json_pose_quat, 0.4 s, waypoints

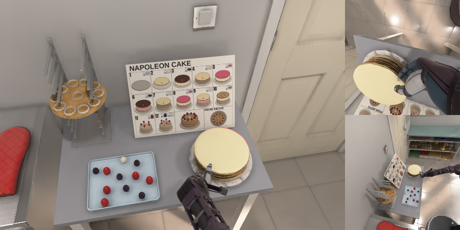R 600 -437 905, 93 -32 -19, -18 6 -98, 18, tips 13 24 105, 20 55 105, 6 55 106, -8 34 55, -18 33 50. Base. Camera 140 -344 1721, 65 4 -76, 5 -100 -1
{"arm": {"position": [0.600, -0.437, 0.905], "rotation": [0.368, -0.447, 0.628, -0.520], "gripper": 0.018, "thumb": [0.013, 0.024, 0.105], "index": [0.020, 0.055, 0.105], "middle": [0.006, 0.055, 0.106], "ring": [-0.008, 0.034, 0.055], "little": [-0.018, 0.033, 0.050]}, "base": [0.000, 0.000, 0.000]}

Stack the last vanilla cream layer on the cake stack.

{"arm": {"position": [0.607, -0.425, 0.904], "rotation": [0.369, -0.445, 0.629, -0.520], "gripper": 0.019, "index": [0.019, 0.055, 0.105], "middle": [0.005, 0.055, 0.106], "little": [-0.017, 0.033, 0.050]}, "base": [0.000, 0.001, 0.000]}
